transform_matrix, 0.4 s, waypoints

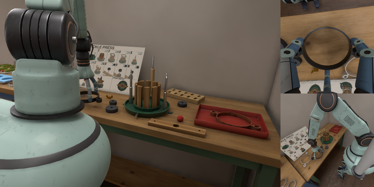R 376 236 48, 0 0 -100, 57 82 0, 130, tips 0 -75 147, 64 37 147, -62 36 147. Base. Camera -321 -384 366, 86 39 -32, 42 -91 2
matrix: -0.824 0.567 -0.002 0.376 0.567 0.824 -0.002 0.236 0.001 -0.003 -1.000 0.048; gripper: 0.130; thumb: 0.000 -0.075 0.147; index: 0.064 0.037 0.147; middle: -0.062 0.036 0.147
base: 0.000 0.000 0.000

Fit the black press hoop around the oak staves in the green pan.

matrix: -0.833 0.554 -0.007 0.386 0.554 0.833 0.003 0.201 0.008 -0.001 -1.000 0.150; gripper: 0.115; thumb: 0.000 -0.060 0.150; index: 0.044 0.025 0.150; middle: -0.043 0.025 0.150
